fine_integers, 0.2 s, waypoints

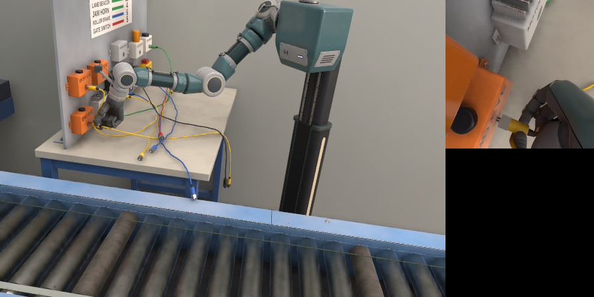R 710 -291 907, 71 15 -69, -50 -59 -63, 0, tips 18 38 105, 18 60 108, 6 45 63, -10 43 56, -22 42 51. Base. Camera 1140 988 1486, -56 -71 -43, -81 58 9
70996,-29131,90747,-22899,10639,-8645,0,1758,3796,10467,1803,6037,10781,629,4547,6260,-1031,4312,5602,-2191,4159,5118,0,0,0

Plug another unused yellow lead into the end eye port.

71798,-29781,90910,-22827,10644,-8608,0,2278,6459,8325,2602,2900,8325,631,4550,6252,-1066,4253,5570,-2114,4053,5243,20,-34,0
